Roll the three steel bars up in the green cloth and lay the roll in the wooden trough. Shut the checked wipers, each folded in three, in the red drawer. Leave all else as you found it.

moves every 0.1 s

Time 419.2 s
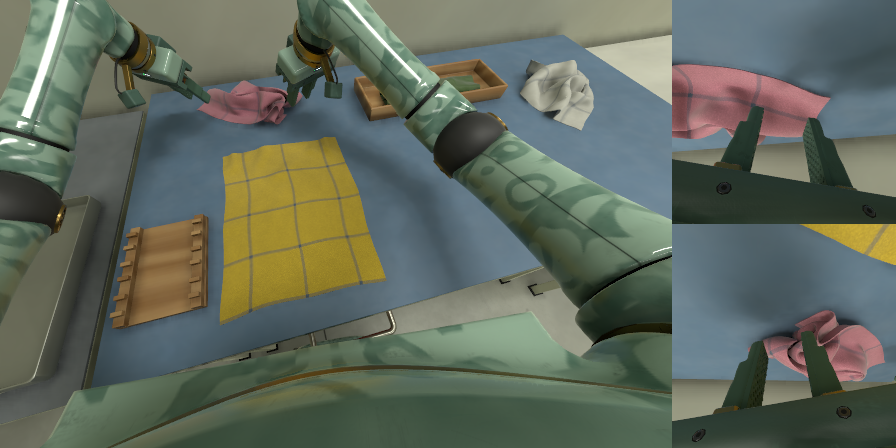C561 R477580375466588533429499430032e548558313 L419581379519587546407501536038e402556285

R479506500503489501500 L485506505502508500500
R483505499502491501497 L489504504502507500500
R488503499501494501497 L492503503501505500500
R493502499501497501500 L495501502500503500500
R497500500
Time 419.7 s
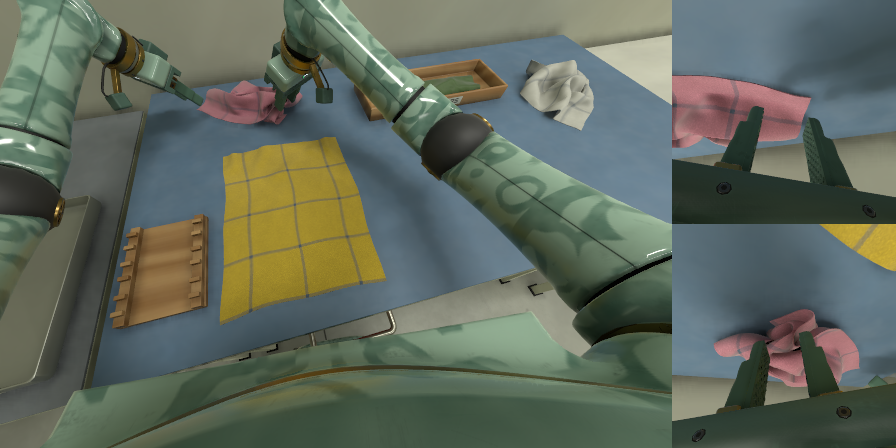C561 R470583375461587531438500421029e543558312 L414583381524586545411501545038e402554286

R499499499
R500499499
L500500499
hold
hold
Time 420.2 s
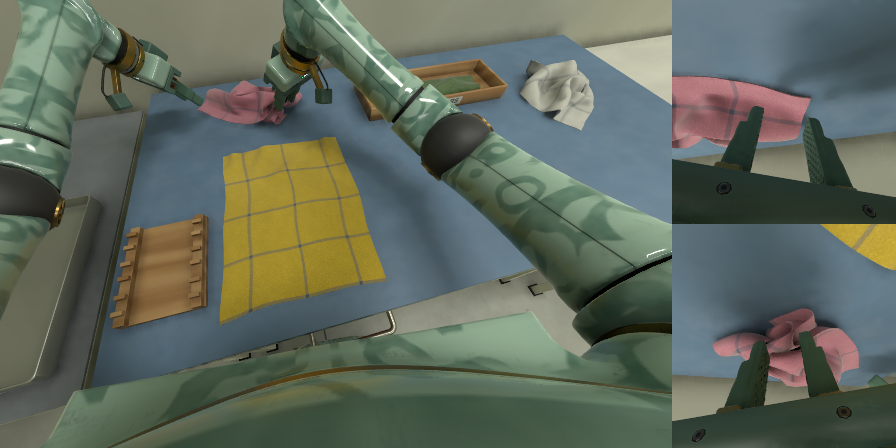C561 R470583375461587531438500422029e543558312 L414583381524586546411500545038e402555286

R500499499500499500500 L500499499
hold
R500499499500500500500 L500499499
hold
hold
R499503500499495498500 L501501500
